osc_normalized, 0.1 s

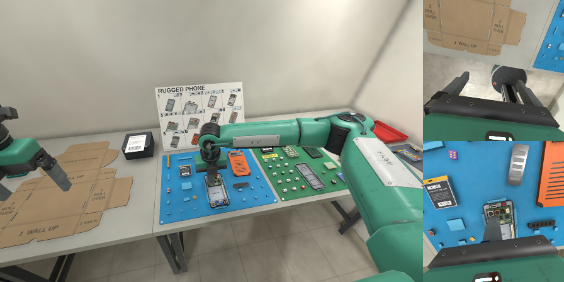R 549 -94 26, 0 0 -100, 0 -100 0, 0. L 432 324 236, 0 0 -100, 0 -100 0, 110. Base. Camera 139 -15 550, 77 -15 -62, -19 -98 0

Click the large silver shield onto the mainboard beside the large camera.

[-0.007, -0.002, -0.010, 0.000, 0.000, 0.000, 1.00, 0.000, 0.000, 0.000, 0.000, 0.000, 0.000, -1.00, 0.000, 0.000, 0.000]
